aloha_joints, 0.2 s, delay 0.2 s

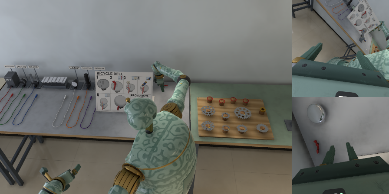R joints 71 85 -70 65 -131 108 101, 354 -693 52, -17 -8 -98, -42 91 0, 36. L joints 20 63 37 125 -100 117 -28, 361 323 311, 37 -72 -59, -64 -66 40, 110. Torso joints 288. Base. Camera -360 741 1433, 38 -63 -67, -88 -48 -5
[0.356, 1.106, 0.651, 2.177, -1.745, 2.044, -0.493, 1.00, 1.238, 1.484, -1.225, 1.140, -2.278, 1.877, 1.771, 0.33, 0.288, 0.000, 0.000, 0.000]

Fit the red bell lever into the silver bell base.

[0.355, 1.106, 0.651, 2.177, -1.745, 2.044, -0.494, 1.00, 1.224, 1.530, -1.215, 1.165, -2.234, 1.768, 1.587, 0.19, 0.288, 0.000, 0.000, 0.000]
